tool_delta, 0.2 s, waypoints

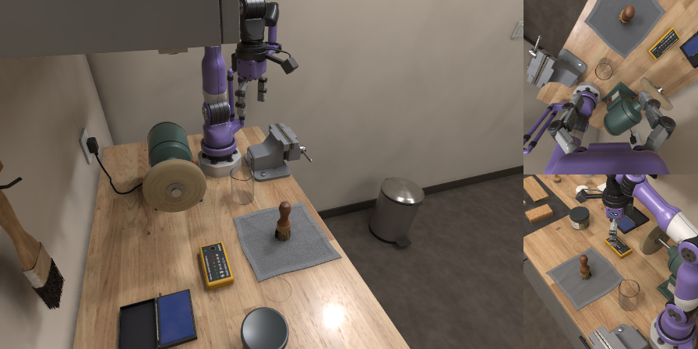R -17 299 668, 0 100 0, -47 0 -88, 82. Camera 618, 1 59 80, 100 -2 0

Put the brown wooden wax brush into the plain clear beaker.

R521510527500500511500
